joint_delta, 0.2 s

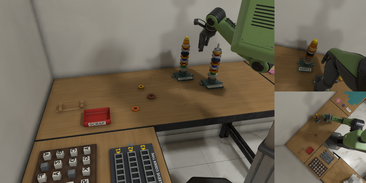R joints 5 22 126 -106 59, 450 -288 230, 6 16 -99, 59 -80 -9, 33, tips 16 14 111, 15 80 114, 6 44 75, -10 40 66. Torso joints 804. Base. Camera -154 685 704, 63 -54 -56, -66 -75 -2

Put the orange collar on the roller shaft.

R450449480595485492t500501497i501498494m500500499r500499500 B500500500
